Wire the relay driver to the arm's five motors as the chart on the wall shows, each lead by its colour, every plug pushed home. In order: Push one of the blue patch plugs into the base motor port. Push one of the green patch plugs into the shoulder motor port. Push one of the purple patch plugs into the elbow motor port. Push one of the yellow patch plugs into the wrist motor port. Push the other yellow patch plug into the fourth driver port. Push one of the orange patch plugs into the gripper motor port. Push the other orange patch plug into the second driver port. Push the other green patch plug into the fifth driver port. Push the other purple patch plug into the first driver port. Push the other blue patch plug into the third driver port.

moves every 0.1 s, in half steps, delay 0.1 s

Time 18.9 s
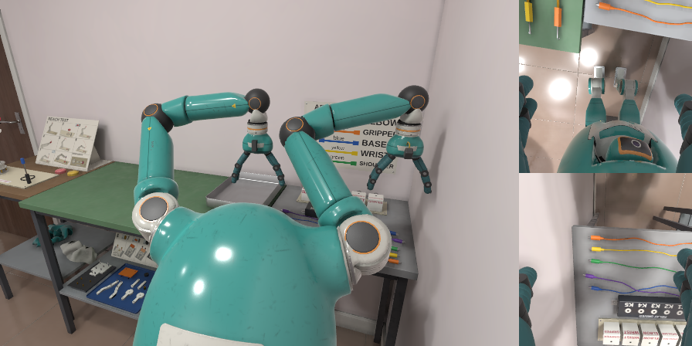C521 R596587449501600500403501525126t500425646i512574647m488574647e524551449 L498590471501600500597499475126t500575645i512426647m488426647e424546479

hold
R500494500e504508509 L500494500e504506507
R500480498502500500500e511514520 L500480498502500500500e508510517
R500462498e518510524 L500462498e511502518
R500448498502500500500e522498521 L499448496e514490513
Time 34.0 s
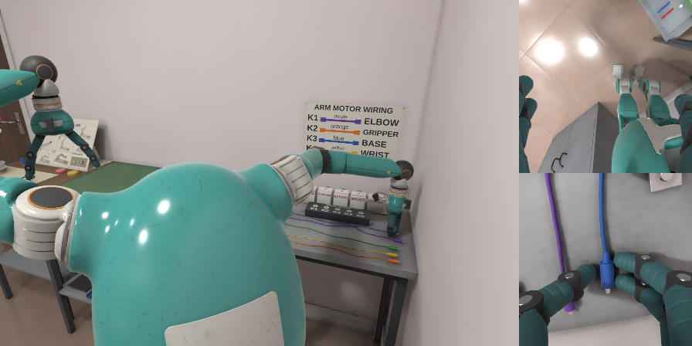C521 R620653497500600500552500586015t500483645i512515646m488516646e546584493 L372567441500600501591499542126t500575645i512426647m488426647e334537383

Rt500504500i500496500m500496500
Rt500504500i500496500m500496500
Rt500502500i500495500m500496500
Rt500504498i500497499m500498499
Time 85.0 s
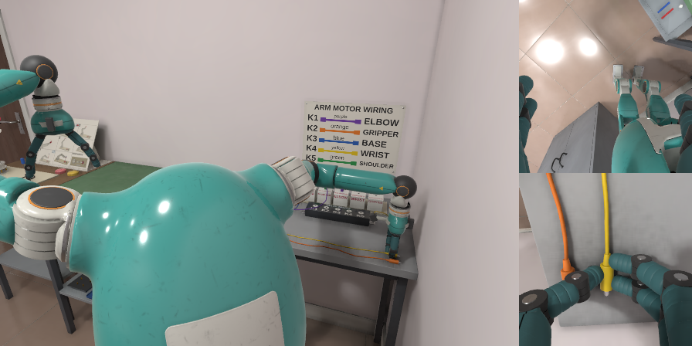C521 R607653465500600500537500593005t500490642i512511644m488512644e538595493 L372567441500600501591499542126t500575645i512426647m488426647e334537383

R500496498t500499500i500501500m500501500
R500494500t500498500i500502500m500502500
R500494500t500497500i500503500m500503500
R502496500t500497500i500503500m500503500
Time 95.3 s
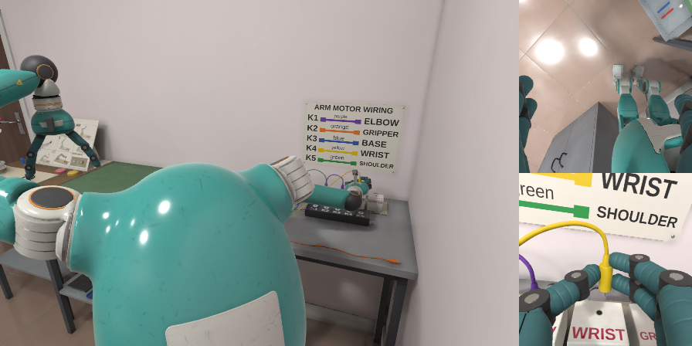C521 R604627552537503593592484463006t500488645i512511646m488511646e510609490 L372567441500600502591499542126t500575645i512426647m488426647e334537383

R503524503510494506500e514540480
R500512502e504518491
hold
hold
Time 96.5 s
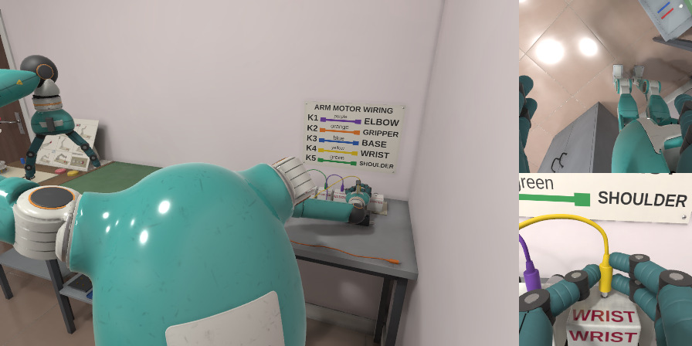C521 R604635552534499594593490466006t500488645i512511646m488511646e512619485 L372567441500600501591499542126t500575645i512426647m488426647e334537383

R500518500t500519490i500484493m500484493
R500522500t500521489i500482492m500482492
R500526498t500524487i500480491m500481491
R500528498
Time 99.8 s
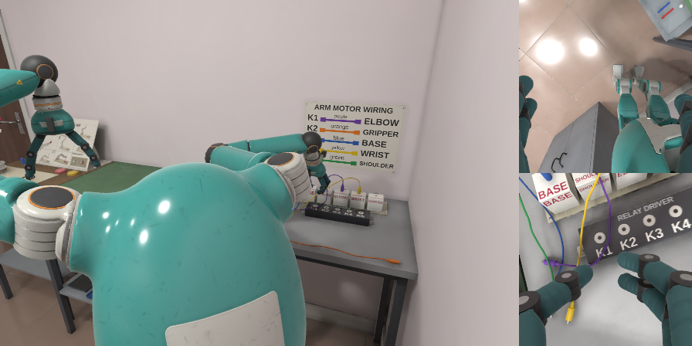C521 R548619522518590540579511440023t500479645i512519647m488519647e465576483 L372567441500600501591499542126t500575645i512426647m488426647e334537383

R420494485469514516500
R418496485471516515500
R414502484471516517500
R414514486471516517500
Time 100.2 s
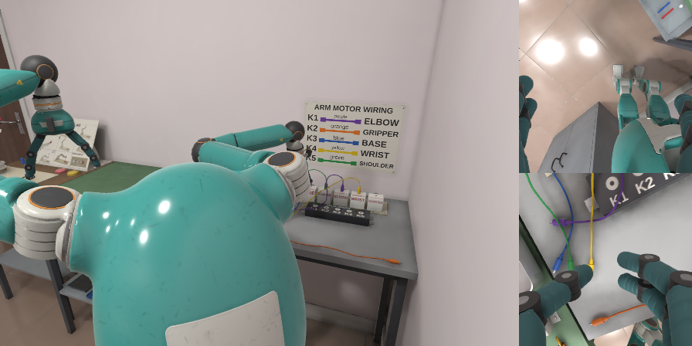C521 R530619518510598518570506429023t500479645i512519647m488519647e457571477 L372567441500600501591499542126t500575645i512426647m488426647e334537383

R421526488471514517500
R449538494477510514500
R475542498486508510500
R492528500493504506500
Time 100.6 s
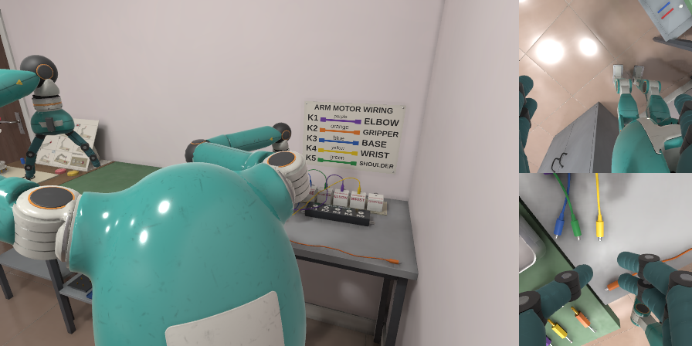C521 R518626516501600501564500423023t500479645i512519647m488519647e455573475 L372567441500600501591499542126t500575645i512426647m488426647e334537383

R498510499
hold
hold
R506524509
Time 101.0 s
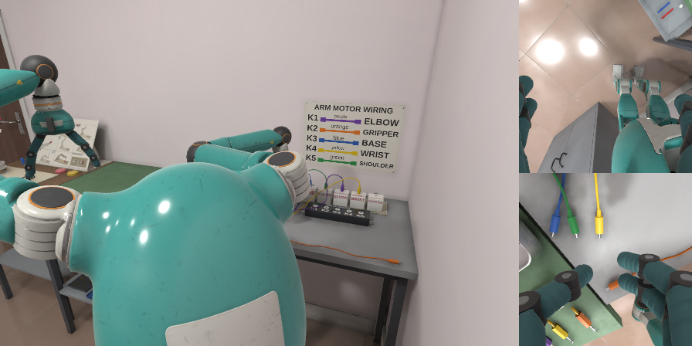C521 R518627516500600500563500423023t500479645i512519647m488519647e456574475 L372567441500600501591499542126t500575645i512426647m488426647e334537383

R512548516500502500500e513520511
R515562519500504500500
R513564521
R515568521502502500500
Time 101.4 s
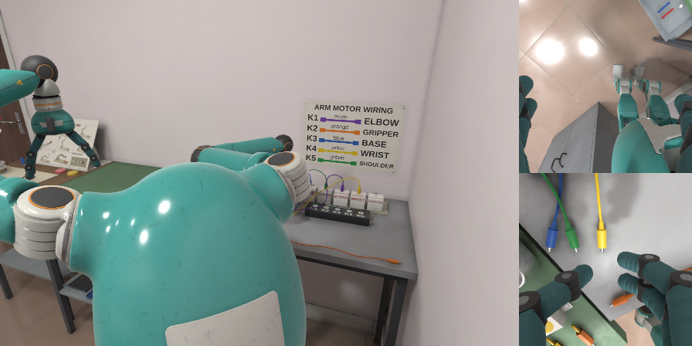C521 R521639520500600499562500422023t500479645i512519647m488519647e459579478 L372567441500600501591499542126t500575645i512426647m488426647e334537383

R513564519502502500500
R507554511502502500500
R503544505
R500532500
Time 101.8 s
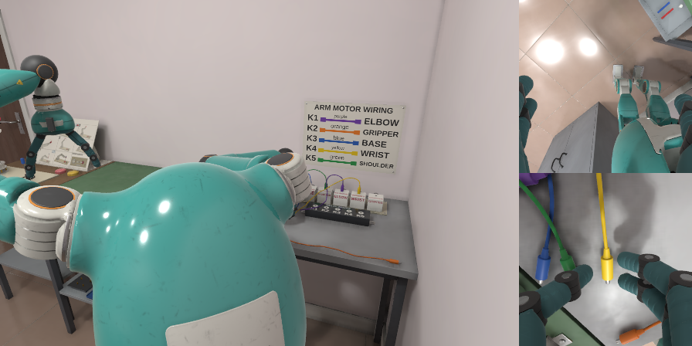C521 R522651522500600500561500421023t500479645i512519647m488519647e462586479 L372567441500600501591499542126t500575645i512426647m488426647e334537383

R500520500
R500510500
hold
hold
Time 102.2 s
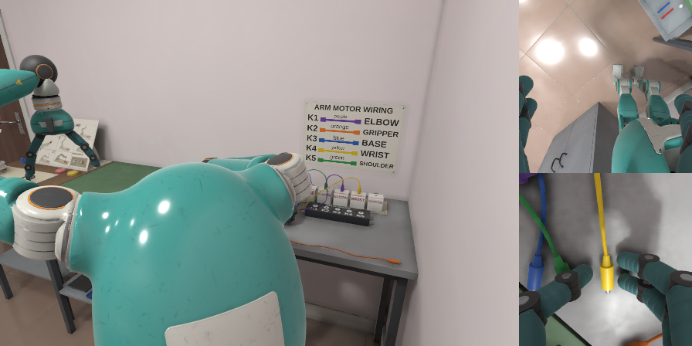C521 R522653522500600500561500421022t500480645i512519646m488519647e462588478 L372567441500600501591499542126t500575645i512426647m488426647e334537383

Ri500501500
R500506500
R500502500
R500498500
R500496500
R500498498
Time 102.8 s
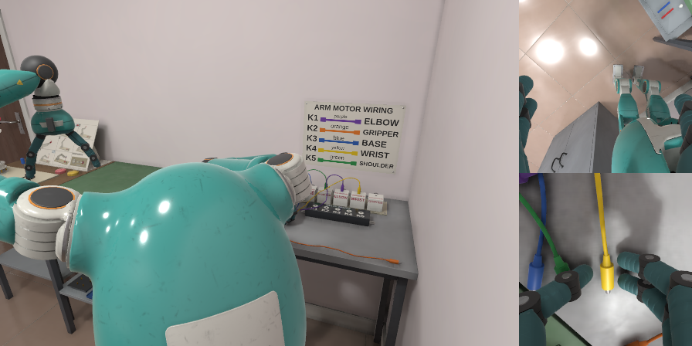C521 R522653522500600500561500421022t500480645i512519646m488519647e462588478 L372567441500600501591499542126t500575645i512426647m488426647e334537383

R500504498
R500510498
R500508500
hold
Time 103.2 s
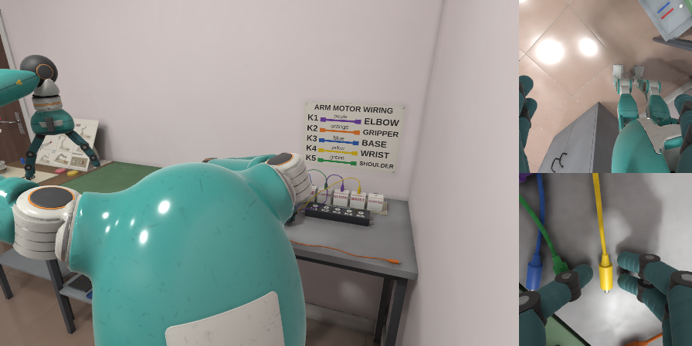C521 R522653522500600501561500421022t500480645i512519646m488519646e462588478 L372567441500600501591499542126t500575645i512426647m488426647e334537383

hold
hold
Rt500504500i500496500m500495500
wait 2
Rt500504500i500496500m500495500
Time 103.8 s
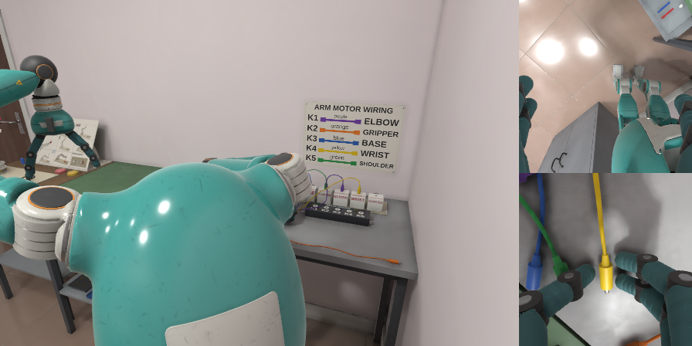C521 R522653522500600501561500421016t500482645i512516646m488515646e462588478 L372567441500600501591499542126t500575645i512426647m488426647e334537383

Rt500504500i500496500m500496500
Rm500496500
Rt500504500i500496500m500496500
Rt500499500i500496500m500501500
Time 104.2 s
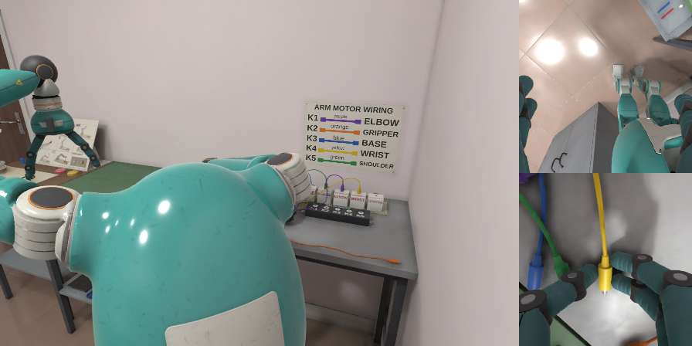C521 R522653522500600501561501421010t500485645i512512646m488512646e462588478 L372567441500600501591499542126t500575645i512426647m488426647e334537383

Rt500499500i500496500m500501500
Rt500504499i500498499m500497499
Rt500514495i500492497m500490497
Rt500523489i500486493m500483493
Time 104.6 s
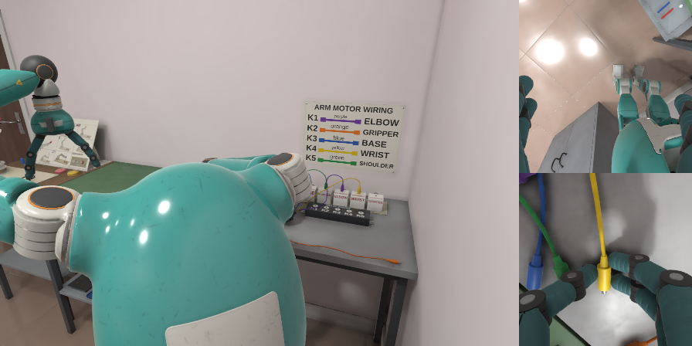C521 R522653522500600501561501421008t500486645i512510646m488511646e462588478 L372567441500600501591499542126t500575645i512426647m488426647e334537383

Rt500524487i500483491m500481491
hold
Ri500483492
Rt500522488m500482492
hold
R500492500500502500500
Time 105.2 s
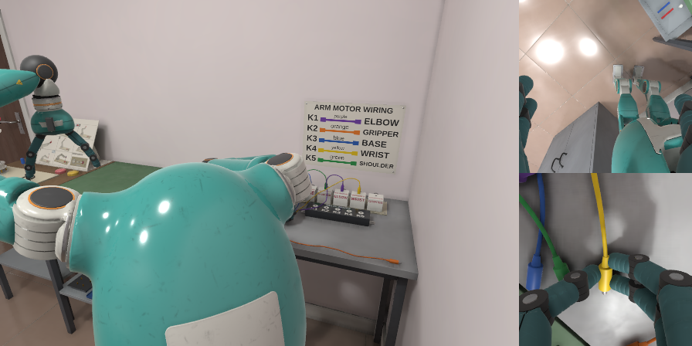C521 R522653522500600501561500421005t500488644i512510645m488510646e462588478 L372567441500600501591499542126t500575645i512426647m488426647e334537383

R500468500500504500500
R506444501502512501500e498462509
R519438502506524501500e503456514
R532444503506532501500
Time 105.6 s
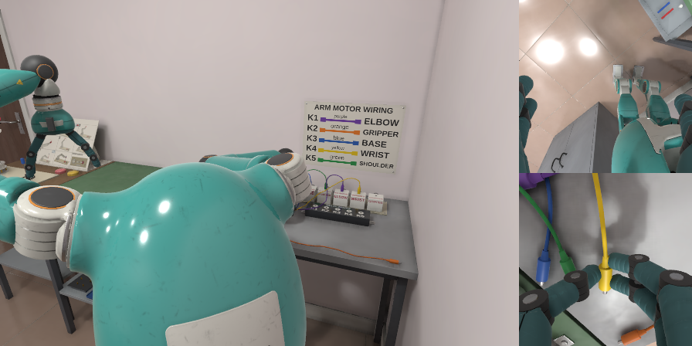C521 R523645522500600502556502417005t500488644i512510646m488511646e462582480 L372567441500600501591499542126t500575645i512426647m488426647e334537383

R540452505506534501500
R549460507509534502500
R555468507508534500500
R560472508508534500500
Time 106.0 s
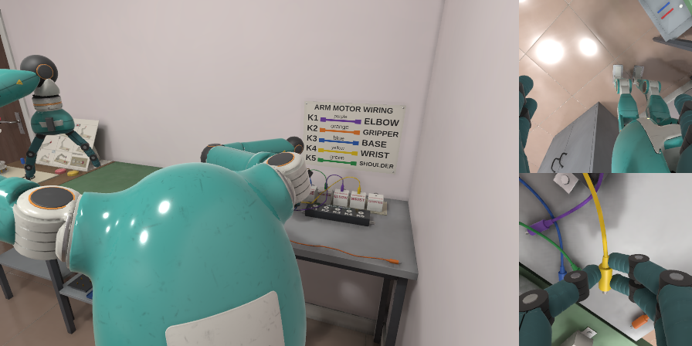C521 R533635524500600508533508406005t500488644i512510646m488511646e467576485 L372567441500600501591499542126t500575645i512426647m488426647e334537383

R562478510508532500500
R562482508508532500500
R562488508508534500500
R557492507510534500500
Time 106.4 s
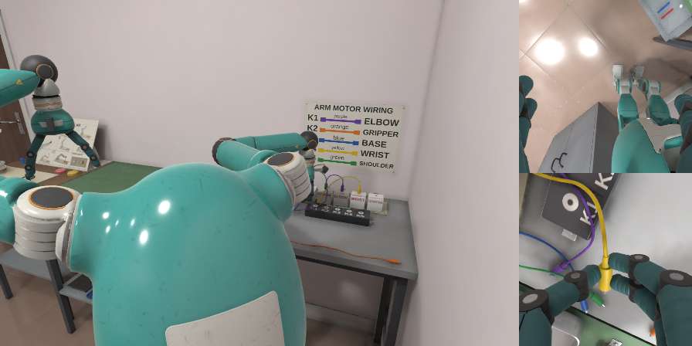C521 R544631525502599513512513402005t500488644i512510646m488511646e474574489 L372567441500600501591499542126t500575645i512426647m488426647e334537383

R553496508510534500500
R545500506508534500500
R534506504508534500500
R521508501508526500500
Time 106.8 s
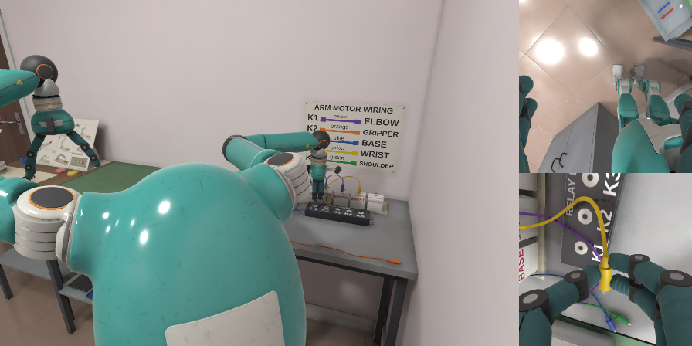C521 R556630527506598519487520403005t500488644i512510646m488511646e481574493 L372567441500600501591499542126t500575645i512426647m488426647e334537383

R508504500
hold
R500500500
hold
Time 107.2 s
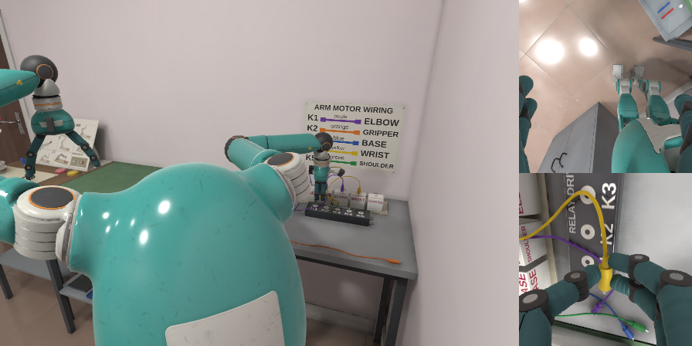C521 R559631527508597522476523406005t500488644i512510646m488511646e482574494 L372567441500600501591499542126t500575645i512426647m488426647e334537383

hold
hold
R510516498498502500500
R521534493
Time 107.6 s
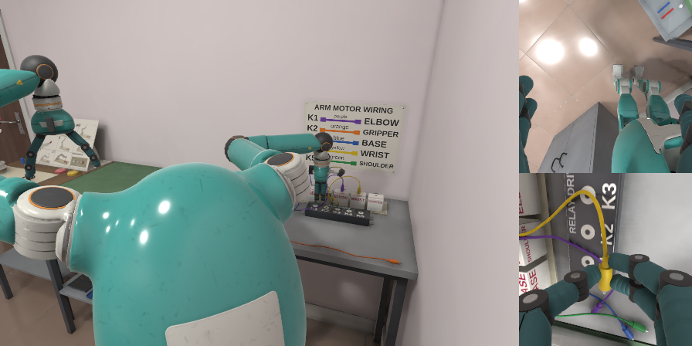C521 R559631527508597522476523406005t500488644i512510646m488511646e483575494 L372567441500600501591499542126t500575645i512426647m488426647e334537383

R525546492500502502500e522518507
R521546495500502502500
R512538497500502500500
R504530499
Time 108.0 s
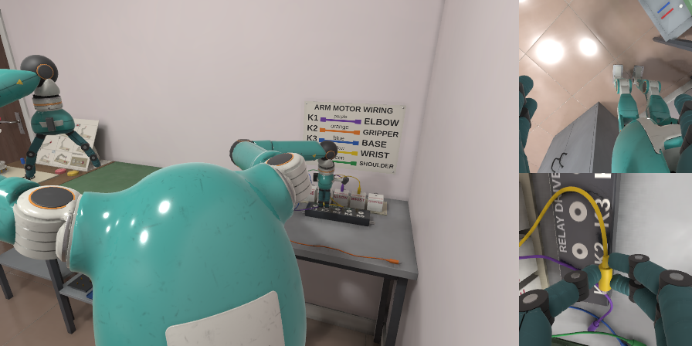C521 R564640526507598521474522406005t500488644i512510646m488511646e487579495 L372567441500600501591499542126t500575645i512426647m488426647e334537383

R500522500
R500514500
R500508500
hold
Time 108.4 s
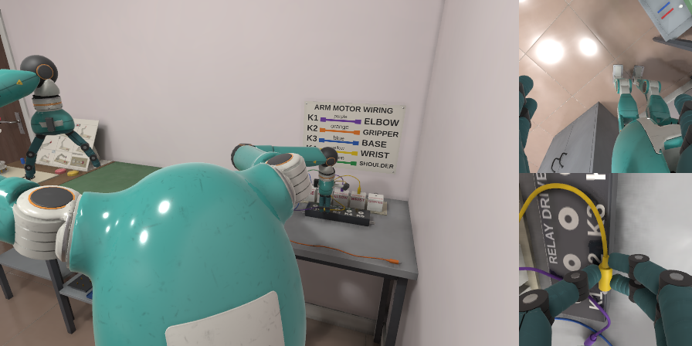C521 R564644526508597521474523406005t500488644i512510646m488511646e487581495 L372567441500600501591499542126t500575645i512426647m488426647e334537383

hold
R500504500t500520490i500485493m500483493
Rt500515493i500489495m500487495
R500508500t500511495i500491496m500490496
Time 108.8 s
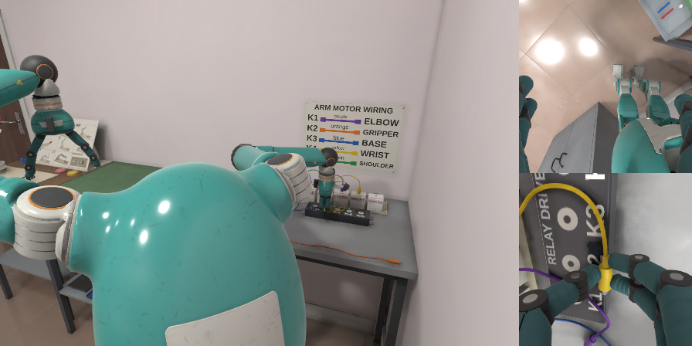C521 R564645526508597521474523406005t500488644i512510646m488511646e487581495 L372567441500600501591499542126t500575645i512426647m488426647e334537383

R500510502t500509496i500493497m500492497
R500514502t500507498i500494498m500494498
R501516504t500506498i500495498
Rt500505499i500496499m500495499
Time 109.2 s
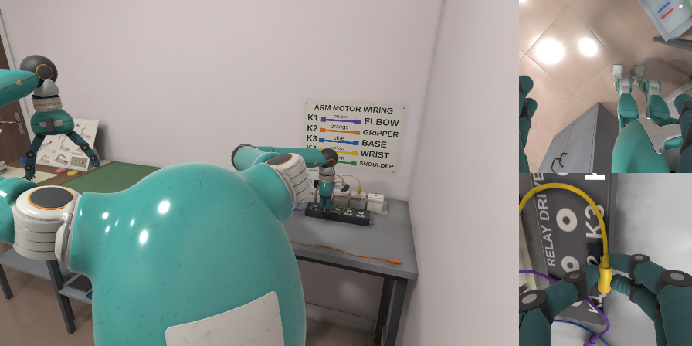C521 R564645526508597522474523406006t500487644i512510646m488511646e487582495 L372567441500600501591499542126t500575645i512426647m488426647e334537383

Ri500497499m500496499
Rt500504499
Rm500496499
Rt500503500i500497499
hold
Rm500496499
R500516502
R500518502
R500520502t500502500
Ri500497499
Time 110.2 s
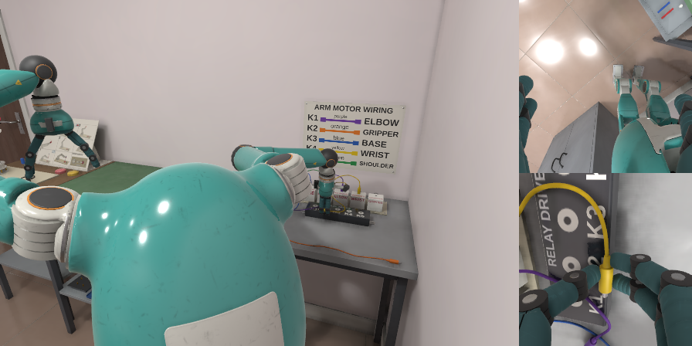C521 R564645526508597522474524406007t500488644i512512646m488512647e487582495 L372567440501600501591499542126t500575645i512426647m488426647e334537383

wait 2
R500508502t500508498i500492498m500492497
R500496502t500515494i500486495m500485494
R500470502500498498500t500522489i500481492m500480491
R500442502504494493500t500522488i500481491
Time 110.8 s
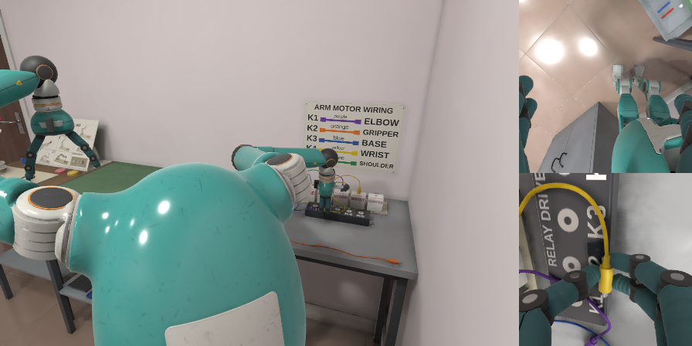C521 R564645526508597521474523406006t500488644i512511646m488512647e487581495 L372567441500600501591499542126t500575645i512426647m488426647e334538383

R504420501509486485500t500522488
R510414500511480479500
R515422502515478476500
R520432505515478476500
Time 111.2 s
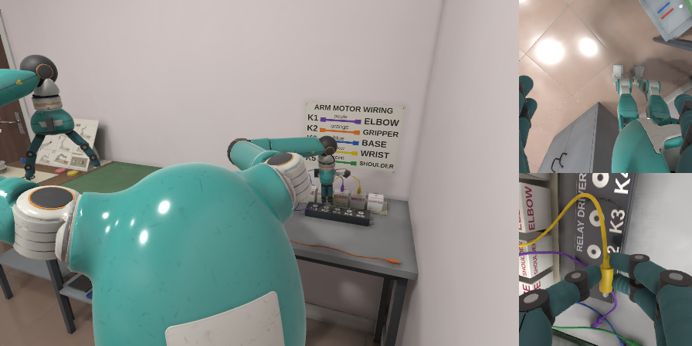C521 R566628527516594530488532406005t500489644i512510646m488512647e482575494 L372567441500600501591499542126t500575645i512426647m488426647e334537383

R524442504515478476500
R528450504514478474500
R530458503514476474500
R528466505515476476500
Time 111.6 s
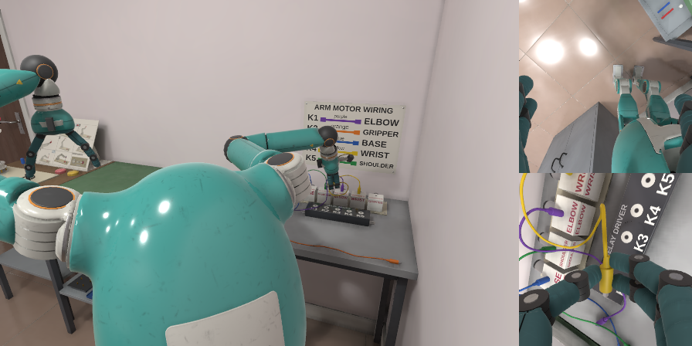C521 R571615528527586543511542410005t500489644i512510646m488512647e482575493 L372567441500600501591499542126t500575645i512426647m488426647e334537383

R530472505515476476500
R529476501515476476500
R529482499515476476500
R527484500515476476500
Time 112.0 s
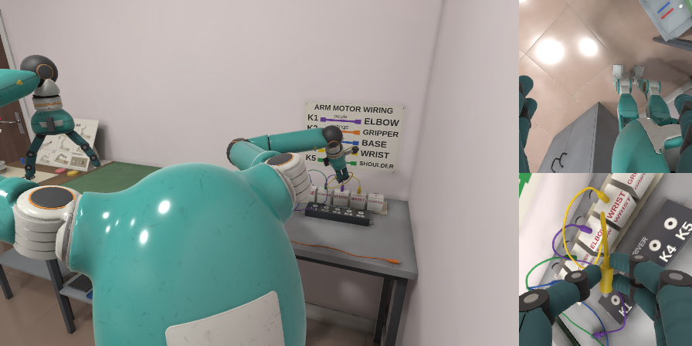C521 R577609529532575557534547419005t500489644i512510646m488512647e485578494 L372567441500600501591499542126t500575645i512426647m488426647e334537383

R524488498513476476500
R522490497513476476500
R521494493515478476500
R520498491515478476500
